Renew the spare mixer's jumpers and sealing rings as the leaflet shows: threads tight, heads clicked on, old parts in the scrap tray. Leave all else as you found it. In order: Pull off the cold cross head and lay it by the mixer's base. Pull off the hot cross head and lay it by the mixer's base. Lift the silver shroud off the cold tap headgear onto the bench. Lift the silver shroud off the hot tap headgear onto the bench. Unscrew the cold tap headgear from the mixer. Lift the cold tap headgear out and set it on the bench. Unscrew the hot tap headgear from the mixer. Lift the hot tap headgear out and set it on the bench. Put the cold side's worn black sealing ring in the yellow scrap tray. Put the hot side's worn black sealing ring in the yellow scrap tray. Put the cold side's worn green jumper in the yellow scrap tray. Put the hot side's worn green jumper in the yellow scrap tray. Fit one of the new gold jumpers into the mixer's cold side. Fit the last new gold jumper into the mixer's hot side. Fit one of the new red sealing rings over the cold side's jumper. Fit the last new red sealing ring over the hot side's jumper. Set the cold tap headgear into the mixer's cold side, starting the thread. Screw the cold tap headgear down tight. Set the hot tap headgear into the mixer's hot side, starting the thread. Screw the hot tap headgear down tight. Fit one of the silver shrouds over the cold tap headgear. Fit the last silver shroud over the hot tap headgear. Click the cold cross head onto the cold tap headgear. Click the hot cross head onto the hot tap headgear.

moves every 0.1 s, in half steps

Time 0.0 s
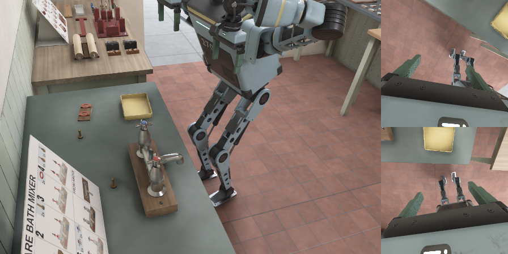C537 R489620572500600500446500584110e459579641 L543625503500600500446500584110e618582501

hold
B500501500
B501503500
B503506501
B504509501
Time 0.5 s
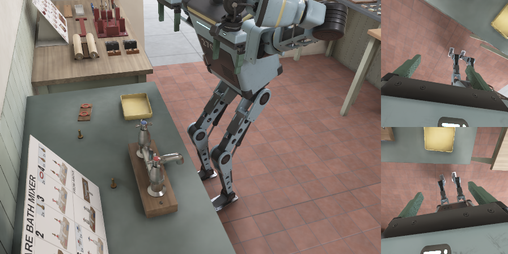C537 R490620571500600500446500584110e459579640 L543625502500600499446500584110e619582499

B505512501
B506515502
B508518502
B509520502
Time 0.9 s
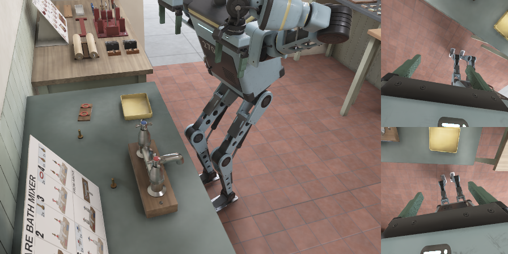C537 R491620563500600500446500584110e460579632 L545625495500600499445500584110e621582493

B510523502
B511525503
B512527503
B512529503
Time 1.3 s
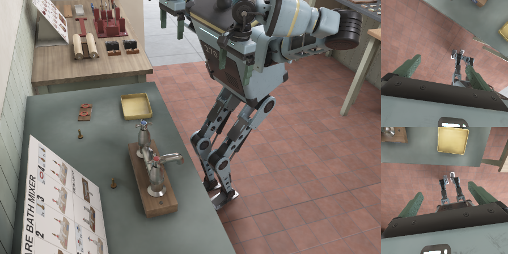C537 R494620551500600500445500584110e462579620 L548625483500600500444500583110e623582482

B513531503
B514533504
B515535504
B515536504
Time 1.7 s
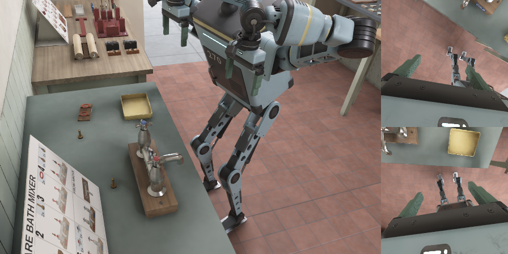C537 R497620534500600500444500583110e465579603 L552625467500600500444500583110e628582467

B515537504
B516537504
B517538504
B517539504
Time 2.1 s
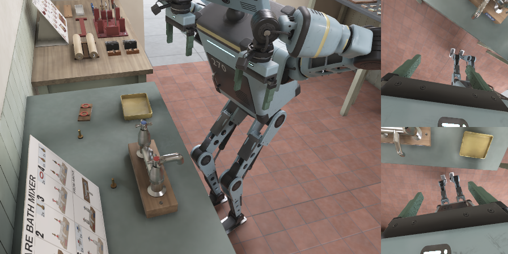C537 R501620516500600500443500582110e468579584 L557625449500600500442500582110e633582450

B516540504
B516539504
B516539504
B516538504
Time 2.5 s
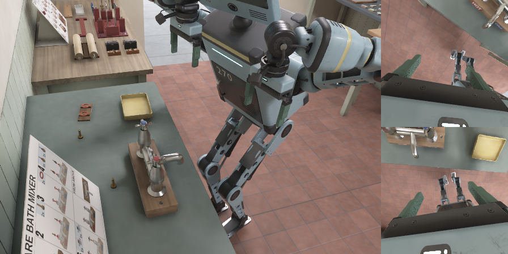C537 R506620496500600500442500582110e472579564 L563625430500600500441500581110e638582432

B516537504
B516536504
B515535504
B514534504
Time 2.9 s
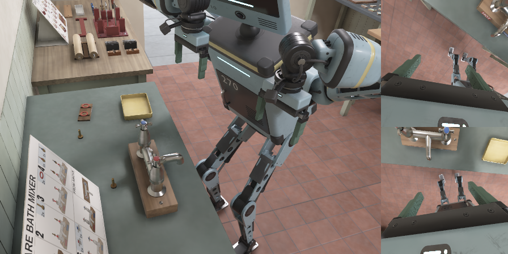C537 R510620478500600500441500581110e476579546 L568625413500600500440500580110e644582416

B514533504
B513531503
B512528503
B511526503
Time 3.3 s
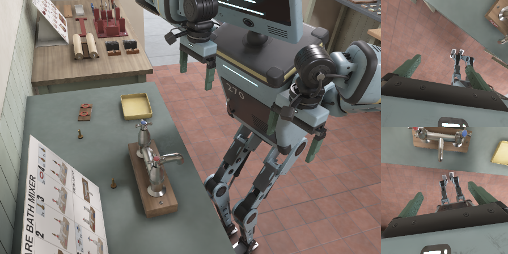C537 R515620463500600500440500580110e479579530 L573625398500600500440500580110e648582402

B511524503
B510522502
B508519502
B507517502
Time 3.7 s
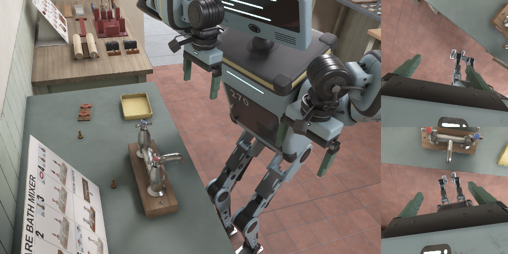C537 R517620452500600500440500580110e481579519 L576625387500600500439500579110e652582392

B506514501
B505511501
B503508501
B502505501
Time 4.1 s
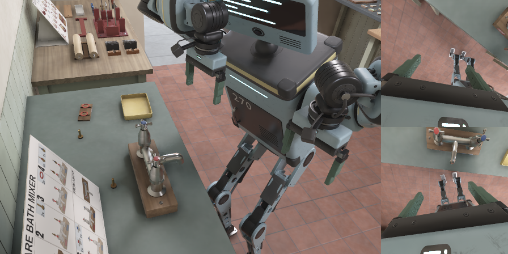C537 R519620446500600500440500580110e483579513 L578625382500600500439500579110e654582387

hold
hold
hold
hold
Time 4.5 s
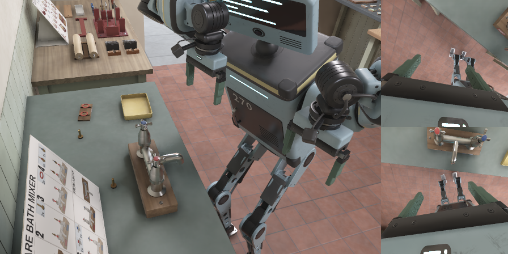C537 R519620446500600500440500580110e483579512 L578625382500600500439500579110e654582386

hold
R475522511500504500466
R446544524500508500500
R423562534500514500500
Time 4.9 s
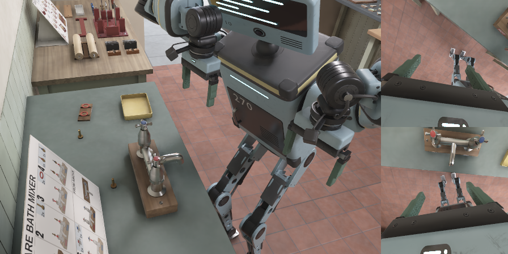C537 R514625448500600500442500581095e478582516 L578625382500600500439500579110e654582386

R416568538500518500500e451538559
R414572539500522500500e455540561
R414570539500524500500e460544560
R414570539500522500500e465544557
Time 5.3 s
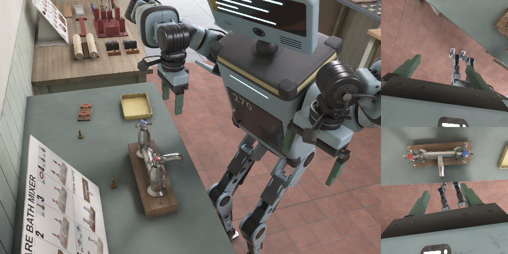C537 R495640457500600500456500590076e468591529 L578625382500600500439500579110e654582386

R417568536500520500500e471542555
R427560533500518500500e479536546
R439552528500514500500e484532539
R453540523500508500500e488526529
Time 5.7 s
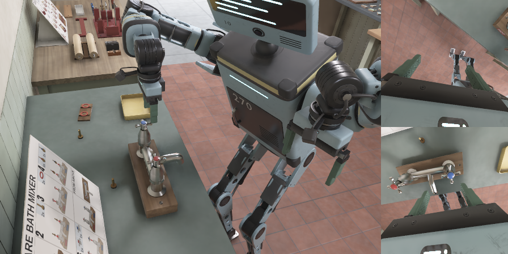C537 R478654464500600500468500595076e463600540 L578625382500600500439500579110e654582386

R465528515501504501500e492520521
R481516509501502501500e498506507
R494504502e500500503
hold
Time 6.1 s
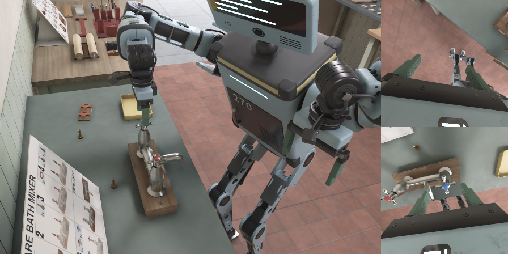C537 R474658467500600500470500595076e462602543 L578625382500600500439500579110e654582386

hold
R500526503
R500550506
R501550504
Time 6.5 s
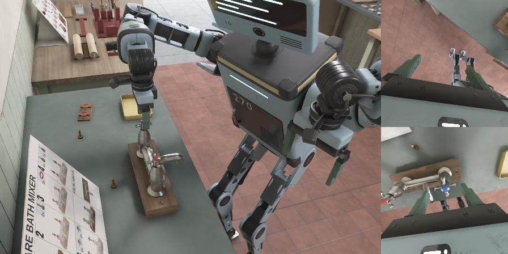C537 R474663467500600501470499595076e461605543 L578625382500600500439500579110e654582386

R500536500
R500520500
hold
hold
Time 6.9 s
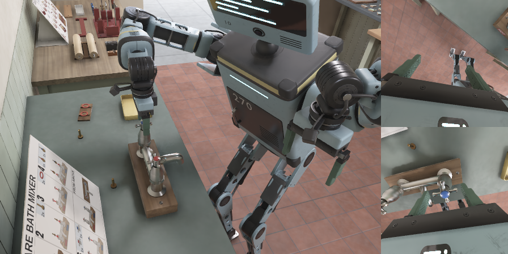C537 R474668467500600500470500595076e460607543 L578625382500600500439500579110e654582386

R500500500499500499460
R500500500500500500460
R500500500500500500460
R501500499500500500490
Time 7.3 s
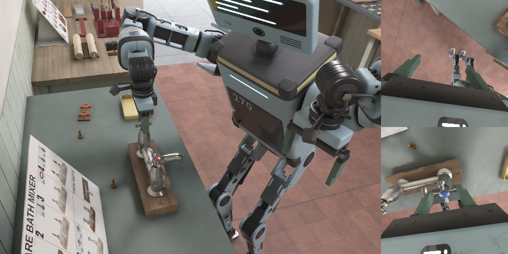C537 R474668467500600500470500595058e460608543 L578625382500600500439500579110e654582386

R501500499500500500490
R501500499500500500490
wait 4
R501478499
R505460503e507478505
R525458516e509470516
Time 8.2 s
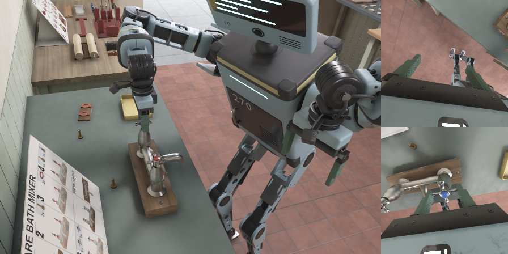C537 R474665467500600500470500595058e461605543 L578625382500600500439500579110e654582386

R549482534e506484522
R561520542
R567554545
R565572544
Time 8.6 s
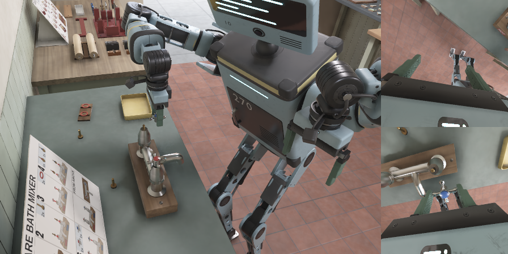C537 R487668476500600500470500595058e461605548 L578625382500600500439500579110e654582386

R559580539e491530505
R541590528e490534495
R522600515e488542487
R510596505
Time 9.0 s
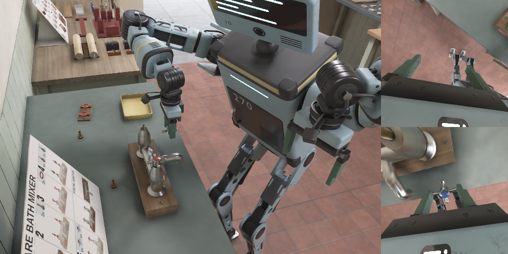C537 R496688482500600500470500595058e459613547 L578625382500600500439500579110e654582386

R503584500
R500570500
R500558500
R500542500
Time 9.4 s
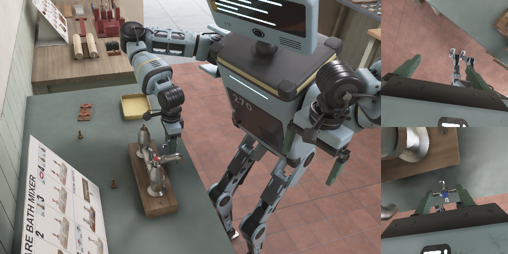C537 R497704482500600500470500595058e458623544 L578625382500600500439500579110e654583386

R500528500
R500514500
hold
hold
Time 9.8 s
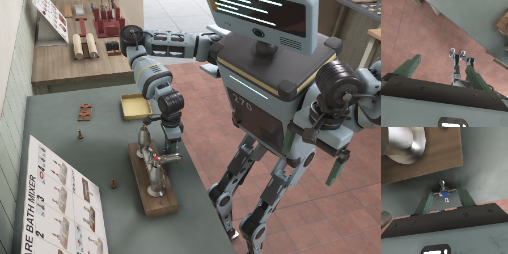C537 R497708482500600500469500595058e457625543 L578625382500600500439500579110e654583386

R500502500500500500518
hold
hold
hold
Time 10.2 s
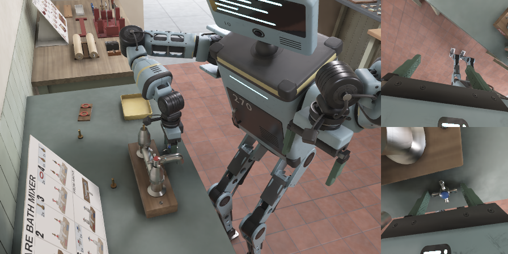C537 R497708482500600500469500595076e457626543 L578625382500600500439500579110e654583386

R500480500
R500446500e502460511
R500416500
R500396500
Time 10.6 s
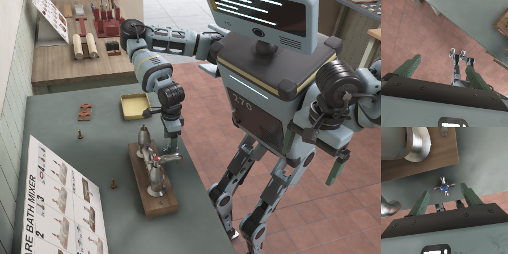C537 R496697482500600500470500595076e458619545 L578625382500600500439500579110e654582386

R501386501
R501384501e516436521
R497388487
R494396463
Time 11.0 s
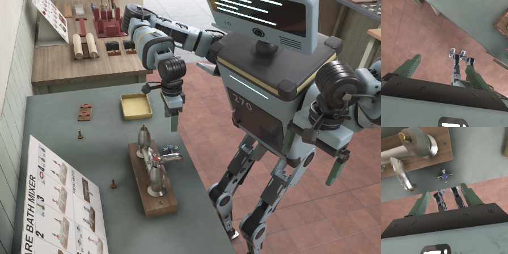C537 R496672481500600500470500595076e461606549 L578625382500600500439500579110e654582386

R491420433
R486454403
R483480387e514482402
R481490383
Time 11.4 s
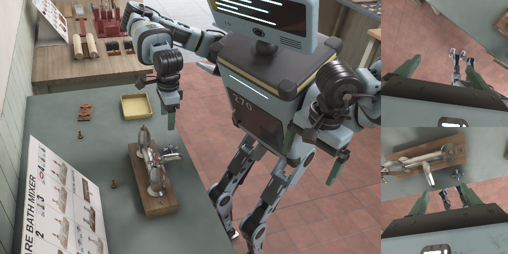C537 R493660462501600500470500595076e464600533 L578625382500600500439500579110e654582386

R481492383
R483496384
R485496393
R486496408
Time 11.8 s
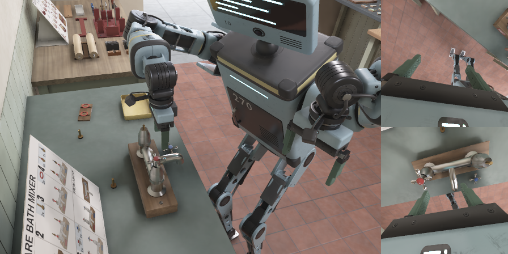C537 R490658438500600501470499595076e470601512 L578625382500600500439500579110e654582386

R487498426
R489498443
R492500464
R497502484
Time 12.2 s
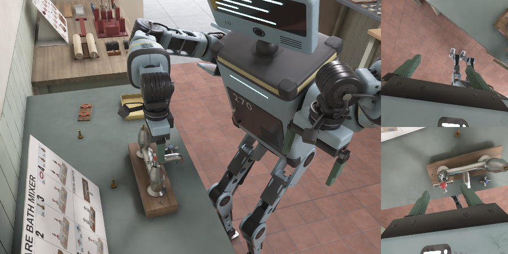C537 R488658425500600501470500595076e475603501 L578625382500600500439500579110e654582386

hold
R499500499
hold
R500500500
R500514500
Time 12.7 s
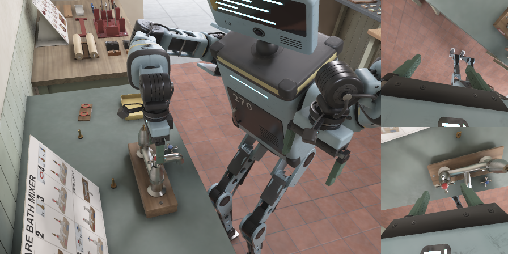C537 R487658424500600500470500595076e475603501 L578625382500600500439500579110e654582386

R500538500e496512498
R500552500e493520501
R500544500e494518500
R500530500
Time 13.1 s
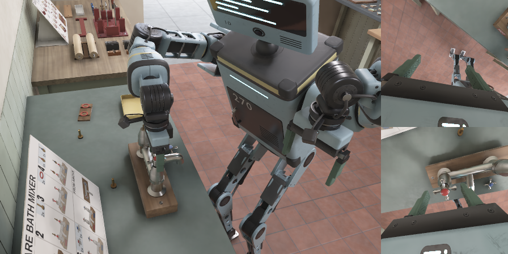C537 R487667424500600500470500595076e474607500 L578625382500600500439500579110e654582386

hold
R500500500
R500500500499500499460
R500500500499500499460
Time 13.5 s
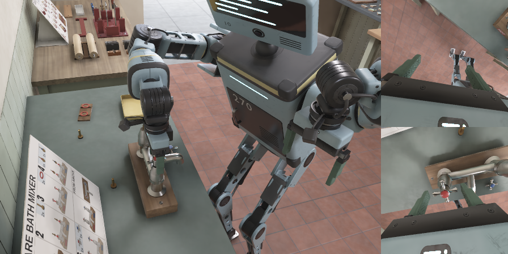C537 R487668424500600500470500595076e474607500 L578625382500600500439500579110e654583386

R500500500500500500460
R500500500500500500460
R499500499500500500490
R499500499500500500490
R499500499500500500490
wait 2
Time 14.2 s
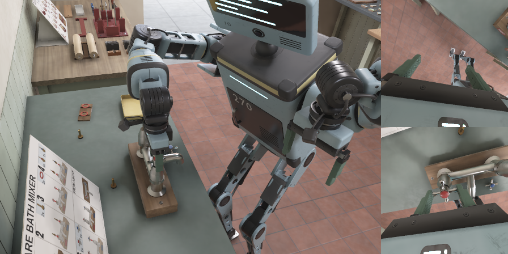C537 R487668425500600500470500595058e474607500 L578625382500600500439500579110e654583386

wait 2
R501478499
R504460499
R530456500
R559482504
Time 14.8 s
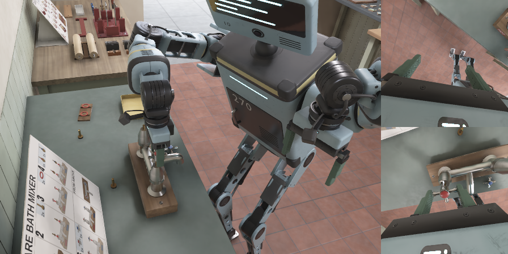C537 R490662424500600499470501595058e475604500 L578625382500600500439500579110e654583386

R576522502
R581554501
R578574503e513518472
R569578503500500500500
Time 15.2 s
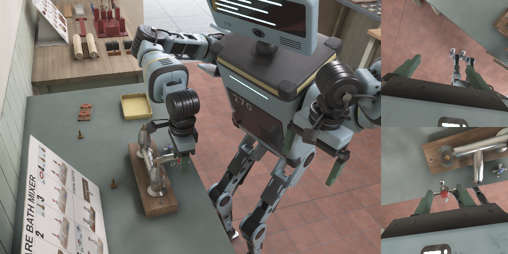C537 R507672425500600500470500595058e477606496 L578625382500600500439500579110e654582386

R549590502
R527598500
R511596501
R503588500
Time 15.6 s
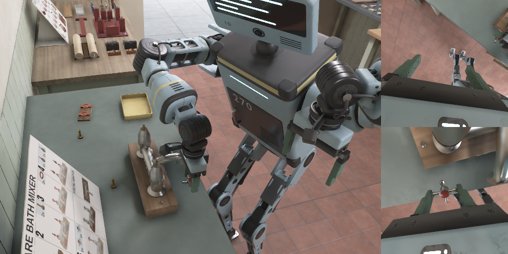C537 R515693425500600500470500595058e479616490 L578625382500600500439500579110e654582386

R500572500
R499556499
R499540499
R500528500
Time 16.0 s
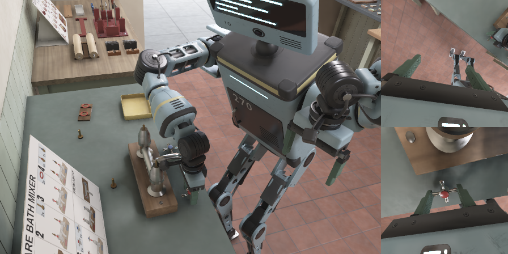C537 R515706425500600500469500595058e479624488 L578625382500600500439500579110e654582386

R500514500e503500497
hold
hold
hold
